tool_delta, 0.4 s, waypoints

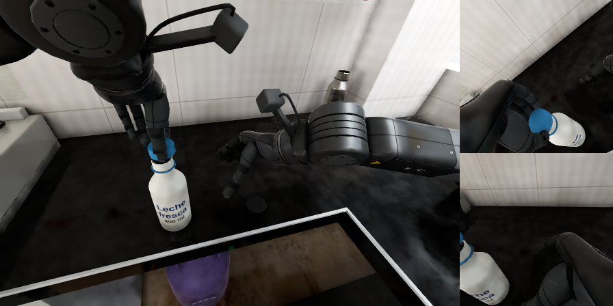R -2 285 298, -64 76 -13, -14 5 99, 96, tips 15 -12 123, 21 106 124, 4 106 125, -13 106 121, -28 104 103. L -105 191 259, 0 100 -1, 27 0 -96, 34, tips 15 -23 124, 21 -71 125, 4 -72 125, -12 -65 122, -28 -67 109. Camera 406, 2 62 78, 100 -3 0

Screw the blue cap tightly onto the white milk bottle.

R535486496507524487500t500500500i500500500m500500500r500500500l500501500 L500500500500500500486t503471491i500517496m501511497l500500500
